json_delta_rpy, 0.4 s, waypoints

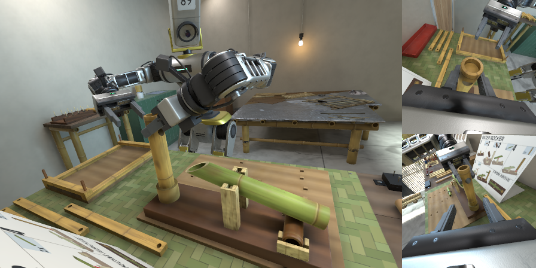R 540 115 239, 26 87 -41, 96 -29 0, 62. L 579 244 230, 4 -86 -50, -100 -5 -1, 39. Base. Camera 873 560 358, -79 -51 -35, -50 86 -12

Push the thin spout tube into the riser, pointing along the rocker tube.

{"right": {"position": {"x": 0.1, "y": 0.1, "z": -0.1}}, "left": {"position": {"x": 0.1, "y": 0.0, "z": -0.8}, "grip": 0.49}, "base": {"forward": 0.6, "left": 0.0, "turn_left": 0.0}}
